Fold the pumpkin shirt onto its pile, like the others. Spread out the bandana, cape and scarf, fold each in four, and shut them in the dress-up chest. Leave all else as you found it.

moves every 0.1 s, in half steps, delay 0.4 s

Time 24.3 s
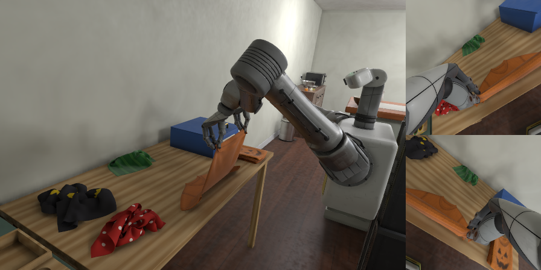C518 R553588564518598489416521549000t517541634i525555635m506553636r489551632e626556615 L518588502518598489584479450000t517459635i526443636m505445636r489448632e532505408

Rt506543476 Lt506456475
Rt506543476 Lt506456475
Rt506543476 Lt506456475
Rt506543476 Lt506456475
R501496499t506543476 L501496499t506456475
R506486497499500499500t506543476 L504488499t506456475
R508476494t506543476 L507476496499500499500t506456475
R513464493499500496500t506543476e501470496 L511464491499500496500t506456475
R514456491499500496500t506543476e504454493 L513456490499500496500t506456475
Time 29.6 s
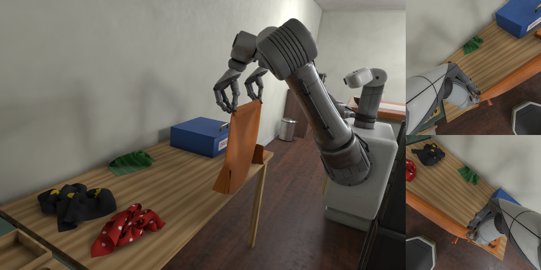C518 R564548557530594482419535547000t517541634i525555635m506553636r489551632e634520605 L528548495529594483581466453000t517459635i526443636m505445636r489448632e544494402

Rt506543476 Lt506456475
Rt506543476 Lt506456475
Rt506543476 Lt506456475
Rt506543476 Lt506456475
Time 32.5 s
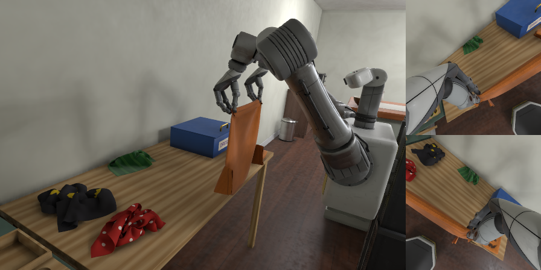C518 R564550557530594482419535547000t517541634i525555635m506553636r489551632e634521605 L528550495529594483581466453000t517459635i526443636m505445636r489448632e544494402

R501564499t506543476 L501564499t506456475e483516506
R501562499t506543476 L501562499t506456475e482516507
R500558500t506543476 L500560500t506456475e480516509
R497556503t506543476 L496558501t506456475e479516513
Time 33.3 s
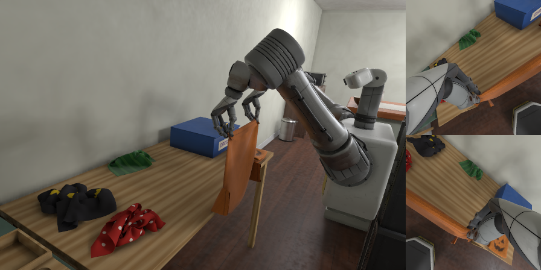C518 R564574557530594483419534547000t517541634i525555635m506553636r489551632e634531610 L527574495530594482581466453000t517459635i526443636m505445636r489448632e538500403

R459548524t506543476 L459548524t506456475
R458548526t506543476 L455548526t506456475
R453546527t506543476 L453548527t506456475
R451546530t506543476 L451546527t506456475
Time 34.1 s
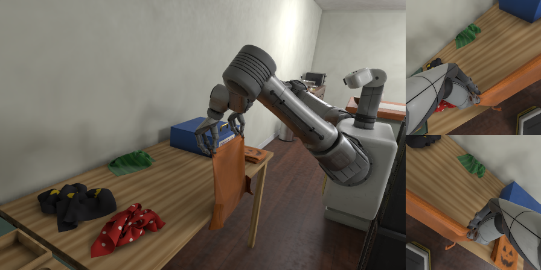C518 R548596566530594483419535547000t517541634i525555635m506553636r489551632e627543612 L512596504530594482581465453000t517459635i526443636m505445636r489448632e528508415

R459546524t506543476 L458546523t506456475e478536537
R461546523t506543476 L461544523t506456475e479536538
R461544523t506543476 L461544523t506456475e482538538
R461544523t506543476 L459544524t506456475
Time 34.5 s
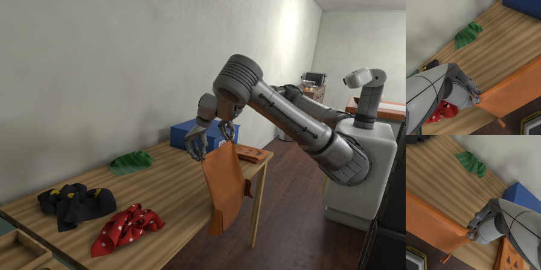C518 R538606572530594483419535547000t517541634i525555636m506553636r489551632e621549611 L502606510530594482581465453000t517459635i526443636m505445636r489448632e523514423

R462544524t506543476 L459544524t506456475
R459544524t506543476 L459544524t506456475
R459544524t506543476 L459544524t506456475
R459544524t506543476 L459544524t506456475
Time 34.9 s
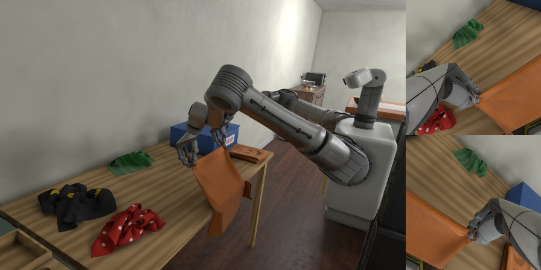C518 R529616577530594483419535547000t517541634i525555636m506553636r489551632e616555609 L493616515530594482581465453000t517459635i526443636m505445636r489448632e519521431

R459542524t506543476 L459542524t506456475
R459542524t506543476 L459542524t506456475e490548544
R461540523t506543476 L461540523t506456475e493548544
R463536520t506543476 L463536520501500501500t506456475e495548540
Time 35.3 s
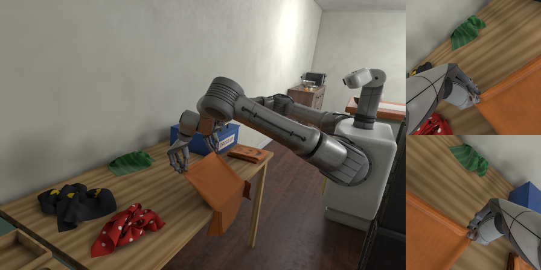C518 R520626583530594483419535547000t517541634i525555636m506553636r489551632e610561607 L484626521530594482581465453000t517459635i526443636m505445636r489448632e515530438

R470530516t506543476 L470530516t506456475e496544533
R477520511t506543476 L477522514t506456475
R487510507t506543476 L489510509t506456475
Rt506543476 L497502503t506456475
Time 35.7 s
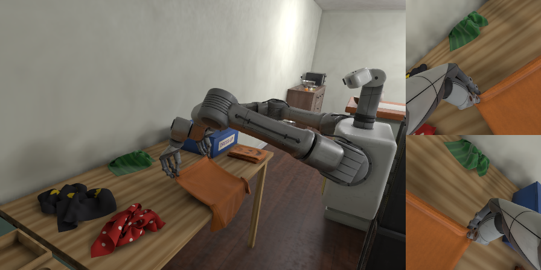C518 R511635588530594483419535547000t517541634i525555636m506553636r489551632e603568602 L475635526530594482581465453000t517459635i526443636m505445636r489448632e513539446

Rt506543476 L501498499t506456475
Rt506543476 Lt506456475
Rt506543476 Lt506456475
Rt506543476 Lt506456475
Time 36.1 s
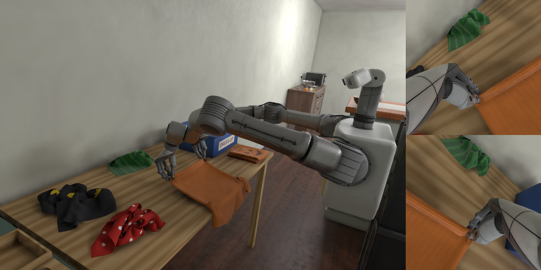C518 R507640591530594483419535547000t517541634i525555635m506554636r489551632e599572599 L471640529530594483581465453000t517459635i526443636m505445636r489448632e513546451

Rt506543476 Lt506456475
Rt506543476 Lt506456475
Rt506543476 Lt506456475
Rt506543476 Lt506456475
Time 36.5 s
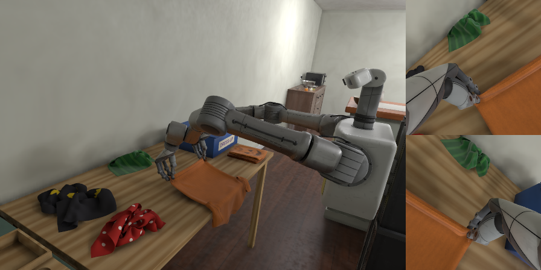C518 R507640590530594483419534547000t517541634i525555635m506553636r489551632e599572599 L470640529530594483581466453000t517459635i526443636m505445636r489448632e513546451

Rt506543476 Lt506456475
Rt506543476 Lt506456475
Rt506543476 Lt506456475
Rt506543476 Lt506456475 B505500500
Rt506543476 Lt506456475 B514500500
Rt506543476 Lt506456475 B524500500
Rt506543476 Lt506456475 B533500500
Rt506543476 Lt506456475 B539500500
Rt506543476 Lt506456475 B543500500
R504496499t506543476 Lt506456475 B544500500
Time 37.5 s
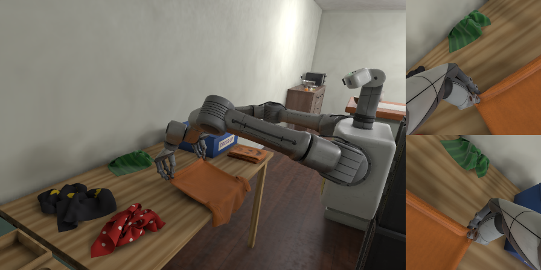C518 R505639591529594483419534547000t517541634i525555635m506553636r489551632e597572600 L469639529529594483581466452000t517459635i526443636m505445636r489448632e510546452

Rt506543476 Lt506456475 B542500500
Rt506543476 Lt506456475 B538500500
Rt506543476 Lt506456475 B532500500
Rt506543476 Lt506456475 B524500500
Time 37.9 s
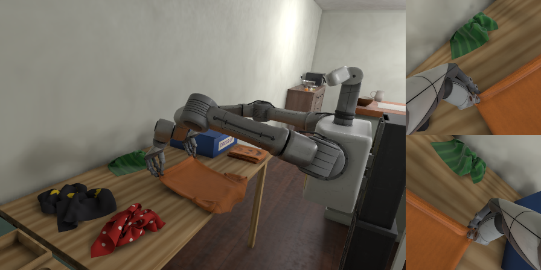C518 R491640600530594483419534547000t517541634i525555635m506553636r489551632e583572608 L455640538530594483581466453000t517459635i526443636m505445636r489448632e497546460

Rt506543476 Lt506456475 B514500500
Rt506543476 Lt506456475
Rt506543476 Lt506456475
Rt506543476 Lt506456475
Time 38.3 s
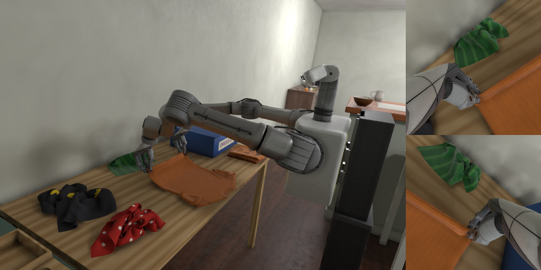C518 R477640608530594483419534547000t517541634i525555636m506553636r489551632e570572616 L441640546530594483581466453000t517459635i526443636m505445636r489448632e483545468

Rt506543476 Lt506456475
Rt506543476 Lt506456475
Rt506543476 Lt506456475
Rt506543476 Lt506456475
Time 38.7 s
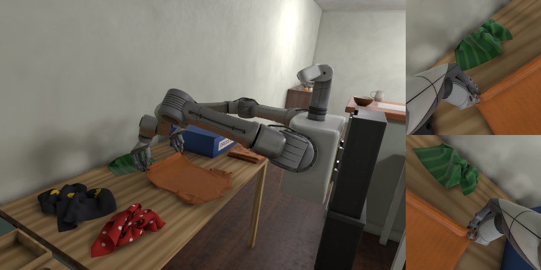C518 R475639610530594483419534547000t517541634i525555635m506553636r489551632e567571618 L438639548530594483581466452000t517459635i526443636m505445636r489448632e480545470

Rt506543476 Lt506456475
Rt506543476 Lt506456475
Rt506543476 Lt506456475
Rt506543476 L501500499t506456475
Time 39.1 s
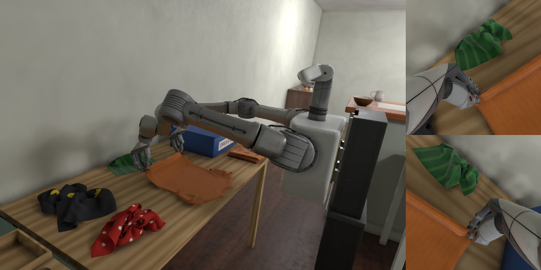C518 R474640610530594483419534547000t517541634i525555636m506553636r489551632e567572618 L438640548530594483581466453000t517459635i526443636m505445636r489448632e480546470

R499506501t506543476 L499506501t506456475
R494516503t506543476 L494514503t506456475
R492522503t506543476 L492520503t506456475
R490522501t506543476 L492522503t506456475
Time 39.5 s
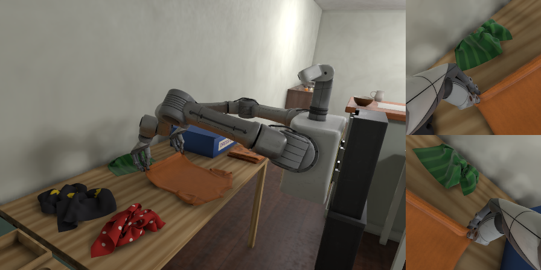C518 R475640610530594483419534547000t517541634i525555636m506553636r489551632e567572618 L438640548530594483581466452000t517459635i526443636m505445636r489448632e480546470

R492520503t506543476 L492522503t506456475
R492520503t506543476 L492520503t506456475
R492520503t506543476 L492520503t506456475
R492520503t506543476 L492520503t506456475
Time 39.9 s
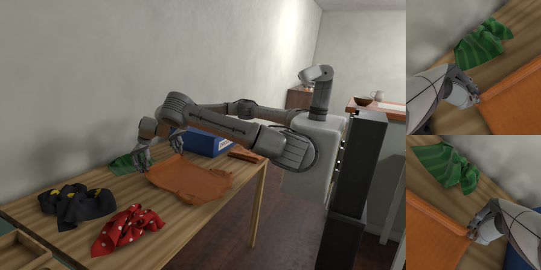C518 R473643610530594483419534547000t517541634i525555635m506553636r489551632e565574617 L437643549530594483581466453000t517459635i526443636m505445636r489448632e480548471

R494512503t506543476 L496512501t506456475
Rt506543476 L500504500t506456475
Rt506543476 Lt506456475
Rt506543476 Lt506456475
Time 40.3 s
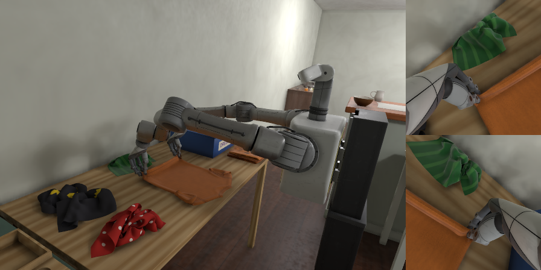C518 R471647611530594483419534547000t517541634i525555636m506553636r489551632e563577614 L435647549530594483581465453000t517459635i526443636m505445636r489448632e480553474

Rt506543476 Lt506456475
Rt506543476 Lt506456475
Rt506543476 Lt506456475
R501498499t506543476 Lt506456475
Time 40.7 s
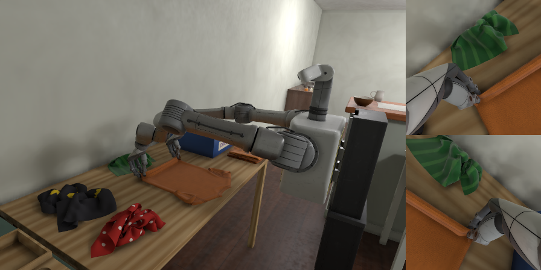C518 R470649612530594483419534547000t517541634i525555636m506553636r489551632e562578613 L434649550530594483581466452000t517459635i526443636m505445636r489448632e480555475

Rt506543476 Lt506456475
Rt506543476 Lt506456475
Rt506543476 Lt506456475
Rt506543476 Lt506456475
Rt505539480i495480490m499488493r500503500 Lt505460479i494522489m501513493r500498500
Rt501516492i499499497m500505498r499516502 Lt501484492i498503497m502496498r500490501
Rt497485500i500520501m500526500r500528502 Lt497514499i500480500m501476501r500471502
Rt495470500i500532500m500529500r500528500 Lt495529500i499470500m499472500r500469501
Rt494464500i499530499m500523499r500523498 Lt494535500i499471499m499477499r500480499
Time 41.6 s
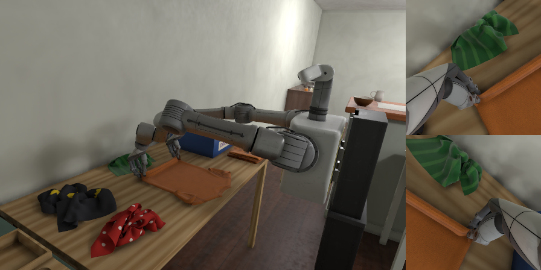C518 R470649612530594483419534547000t517541634i525555636m506554636r489551632e562578613 L434649550530594483581466452000t517459635i526443636m505445636r489448632e480555475

Rt497481500i499517499m500515499 Lt497520500i499483499m500486498r500490498
Rm500507500 Lt499505499i500495499r500493499
Rt500501500m500504500 Lm500497500
Ri500499500
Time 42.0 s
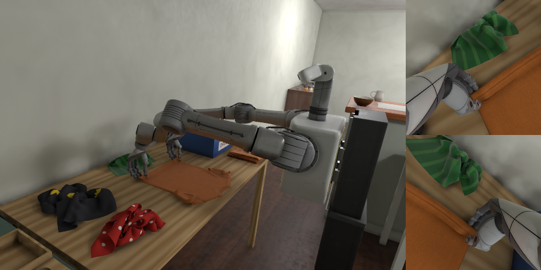C518 R470649612530594483419534547041t514523635i526580636m506580636r489581633e562578613 L434649550530594483581466453041t514477635i525420636m507420637r489419633e480555475

Rt500501500
hold
hold
hold
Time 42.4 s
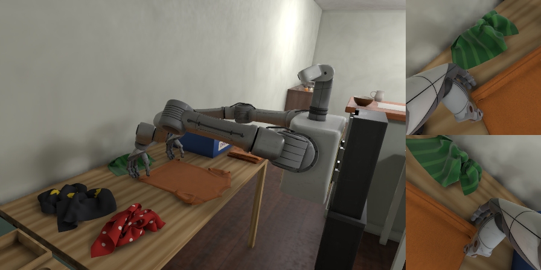C518 R470649612530594483419534547062t512512634i524590635m506590635r488590632e562578613 L434649550530594483581466453061t512488634i525411635m506411635r489410632e480555475

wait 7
R504494499501502504500 L503494497501500504500
R504490499506502508500 L504490499504500510500
R506486497507500513500 L504486499509500514500
R504486496510500516500 L506484497510500516500e501476490
R506486497511500520500 L507486496511500520500
R506486497513500521500 L508486497513500521500
R507488496513500521500 L508490497513500521500
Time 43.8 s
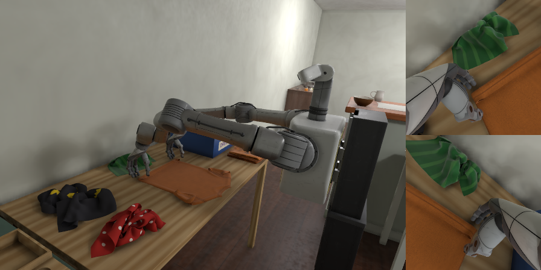C518 R470649612527595484418531549061t512512634i524589635m506590635r488590632e563577615 L434649550527595484582469452061t512488634i525411635m506411635r489410632e480553473

R506492494513500521500 L508492497514500520500
R506494497513500521500 L507496496514500520500
R506494497511500520500 L507496496513500521500
R507496496513500521500 L507498496513500521500
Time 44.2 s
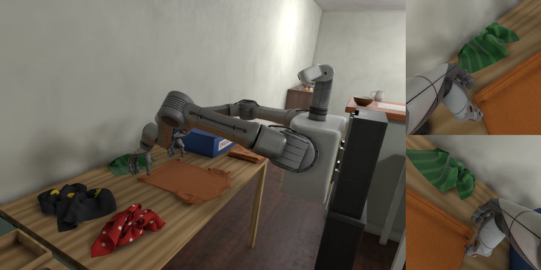C518 R470646612514599492415516550061t512512634i524589635m506590635r488590632e569574620 L434646550513599491585484450061t512488634i525411635m506411635r489410632e480547469

R507500496513500521500 L507500496513500521500
R507502496513500521500 L506504494513500521500e490540479
R507504496513500521500 L504506496514500523500
R506508497513500521500 L504508496514500523500
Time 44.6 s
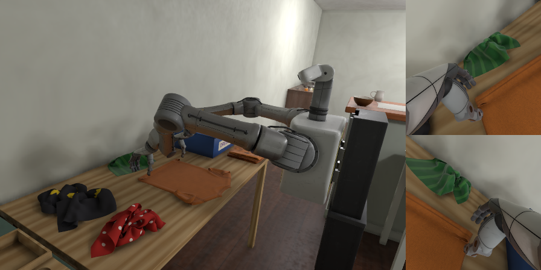C518 R470645612498600501414498551061t512512634i524589635m506590635r488590632e574571624 L435645550498600500586502449061t512488634i525411635m506411635r489410632e478549462

R506510497513500521500 L506512494513500521500
R506510494511500520500 L506510494513500518500
R507510496510500518500 L504512496511500517500
R506508497510500516500 L504510496510500516500
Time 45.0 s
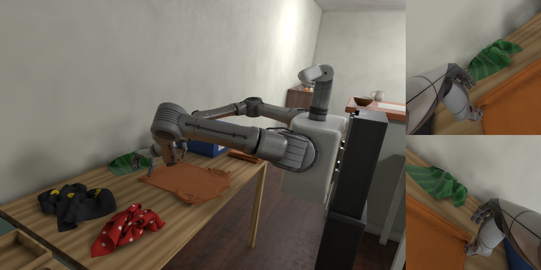C518 R470646612482598511416479550061t512512634i524589635m506590635r488590632e577571626 L435645550482598510584521450061t512488634i525411635m506411635r489410632e476556455

R504506499509500511500 L503510497507500513500e499526501
R501502496 Le499512504
hold
hold
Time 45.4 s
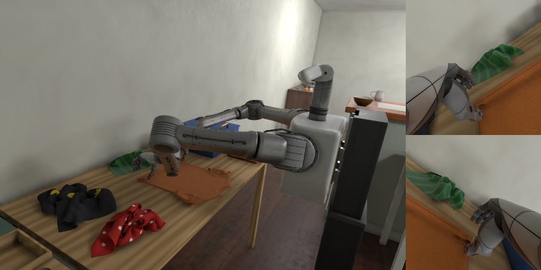C518 R471648611468593518420464547061t512512634i524589635m506590635r488590632e580576627 L436647550468593519580537453061t512488634i525411635m506411635r489410632e474565451

hold
L501498499
hold
hold
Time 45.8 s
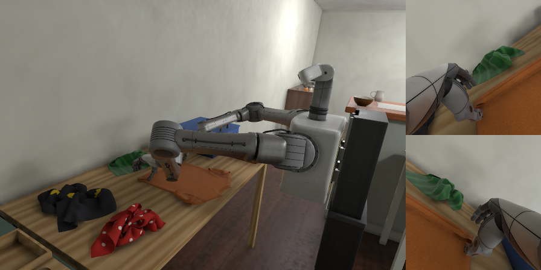C518 R471649611464591521422458546061t512512634i524589635m506590635r488590632e580578628 L436648550463591521578542454061t512488634i525411635m506411635r489410632e474568451

L500498500
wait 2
L501498499
hold
R500498500 L499498499
R497498503 L496498501
R493498504 L493498504
R490498507 L490498507
R486498509 L486498509
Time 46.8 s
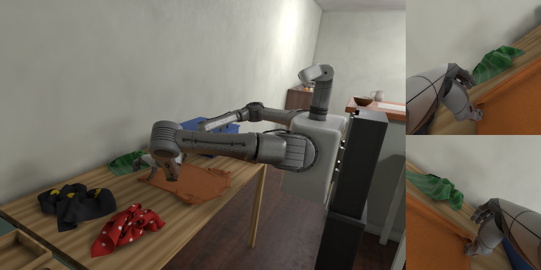C518 R471649611464591522422458546061t512512634i524589635m506590635r488590632e580578628 L435649550463591521578542454061t512488634i525411635m506411635r489410632e474568451

R484498510 L483498509
R483498511 L484498510
R483498511500500503500 L484496510
R483498509 L484496510
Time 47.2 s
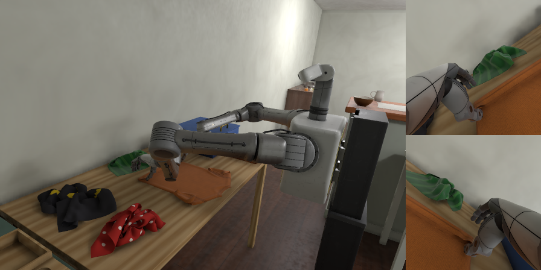C518 R469649612464591522422458546061t512512634i524589635m506590635r488590632e579578627 L434649551463591521578542454061t512488634i525411635m506411635r489410632e474568452

R486498509 L483496509
R487498507 L487498507e500504517
R490498507 L492498506
L496498504
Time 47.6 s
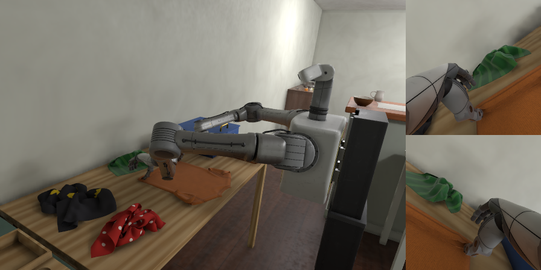C518 R465649615464591521422458546061t512512634i524589635m506590635r488590632e577578626 L430649553464591521578542454061t512488634i525411635m506411635r489410632e475569453

hold
R501498499
hold
hold
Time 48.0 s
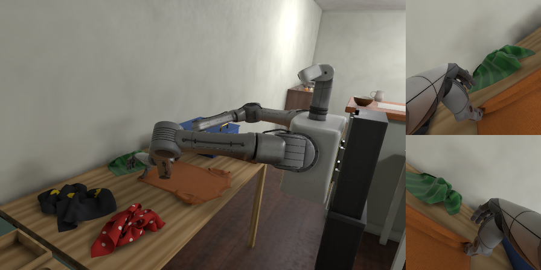C518 R462649617463591521422458546061t512512634i524589635m506590635r488590632e576579624 L427649555464591521578542454061t512488634i525411635m506411635r489410632e475569455

R499498501 L499498501
R494496503 L494496503501498501500
R492496506 L492496506
R490498507501500501500 L489498506
R486498509 L487498507501500501500
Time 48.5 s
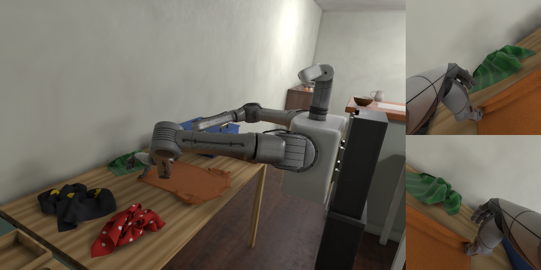C518 R461649617463590522422457546061t512512634i524589635m506590635r488590632e576579624 L426649555463591521578542454061t512488634i525411635m506411635r489410632e475570456

R486496509 L484498507
R484496510500500503500 L484498507501500501500
R484496510501500504500 L484496507501500504500
R486498509 L486496509
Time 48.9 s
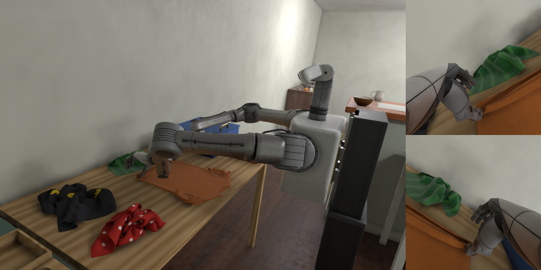C518 R459649618463590522422457546061t512512634i524589635m506590635r488590632e574579624 L424648557463590522578543455061t512488634i525411635m506411635r489410632e475571457

R486496509 L484498510e503510520
R484496510501498501500 L484496510501500501500e503508520
R484496510503498503500 L486496509503500503500e503510517
R486498509 L487496507
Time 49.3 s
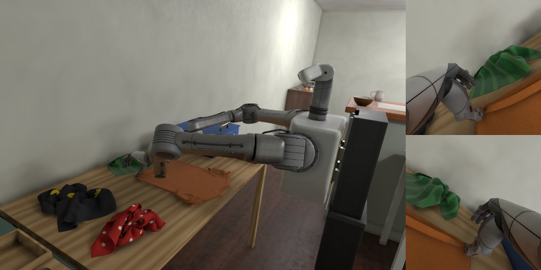C518 R455649620461590522423456546061t512512634i524589635m506590635r488590632e573580622 L420648558461589522577545455061t512488634i525411635m506411635r489410632e475572458

R489498506 L489498506
R492498506 L489496506501500501500
R493496504500500503500 L493498504
hold
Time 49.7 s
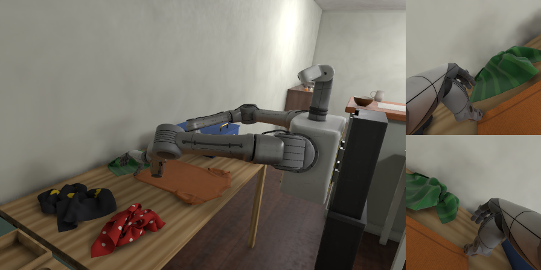C518 R452648623460589523423454544061t512512634i524589635m506590635r488590632e570580620 L416648561460589523577546456061t512488634i525411635m506411635r489410632e475573461

hold
hold
hold
R506484497499500496500t500502500i500498500m500498500r500498500 L504482496497500497500t500497500i500502500m500502500r500502500
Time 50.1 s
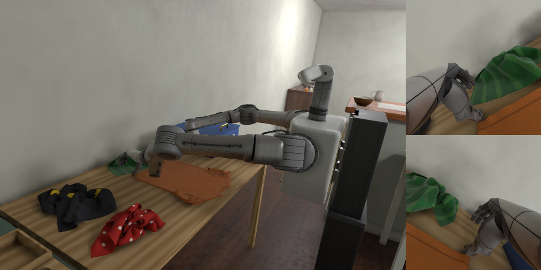C518 R449648624460589523423454544061t512512634i524589635m506590635r488590632e569581619 L414648562460588524577547456061t512488634i525411635m506411635r489410632e476575462

R511466494497502492500t501505500i500494500m500495500r500495500 L508464491496500493500t501494500i500506500m500505500r500505500
R518444493494502489500t501508500i500491500m500492500r500492500 L514444489493500490500t501491500i500509500m500508500r500508500
R523434491491500486500t502510500i500495500m500490500r500495500 L518434484490500484500t501495500i500505500m500505500r500505500e503420500
R527426487489500480500t501504500i500496500m500495500r500495500 L520426483487500482500t501497500i500504500m500505500r500506500e508404503
R530426484487500479500t500503500i500496500m500496500r500495500 L523426480487500482500t500497500i500504500m500504500e513404504
